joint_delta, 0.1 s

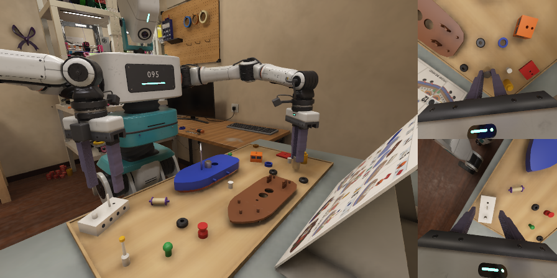R joints 122 70 -122 129 -83 82 -58, 343 -293 920, 0 0 -100, 92 40 0, 70. L joints 96 28 -107 57 -78 81 -105, 606 254 883, 0 0 -100, -75 67 -1, 23. Torso joints 338. Base. Camera 837 -449 1161, -65 70 -29, 74 67 -3

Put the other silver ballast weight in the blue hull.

R500501500501499500500500 L533523501602499511597477 B500500500
